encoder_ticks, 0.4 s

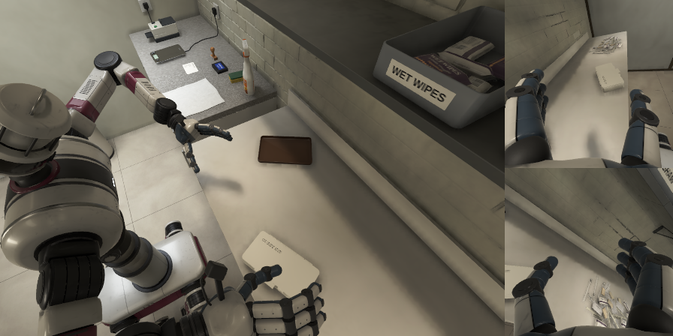R joints 138 107 89 130 -105 -62 75, 454 -487 425, 97 -3 -25, 15 -74 66, 93, tips 0 -59 145, 23 52 147, 0 52 147, -23 52 147. L joints 110 55 71 131 32 6 -46, 472 -1 272, 35 -91 -22, -91 -27 -31, 126, tips 0 76 145, 23 -74 147, 0 -74 147, -23 -74 147. Torso joints 239. Camera 382 -548 864, 23 56 -79, 89 -46 -7
3621,3266,3059,3529,853,1337,2898,93,0,-59,145,23,52,147,0,52,147,-23,52,147,3297,2669,2855,3538,2414,2114,1528,126,0,76,145,23,-74,147,0,-74,147,-23,-74,147,239

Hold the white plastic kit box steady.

3558,3361,2958,3530,879,1456,2617,64,0,-46,144,23,34,146,0,34,146,-23,34,146,3088,2567,2997,3529,2319,2263,1576,126,0,76,145,23,-74,147,0,-74,147,-23,-74,147,239
